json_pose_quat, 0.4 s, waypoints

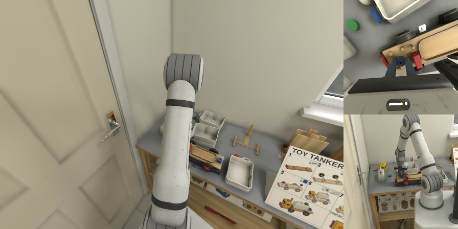R 289 -409 845, 0 0 -100, -99 13 0, 23. Base. Head -51 39. Camera -23 83 1534, 49 -60 -63, -78 -63 0
{"arm": {"position": [0.289, -0.409, 0.845], "rotation": [0.001, 0.658, -0.753, -0.001], "gripper": 0.023}, "base": [0.000, 0.000, 0.000], "head": [-0.888, 0.680]}

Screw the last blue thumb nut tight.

{"arm": {"position": [0.290, -0.408, 0.845], "rotation": [-0.002, 0.270, -0.963, 0.001], "gripper": 0.015}, "head": [-0.891, 0.681]}
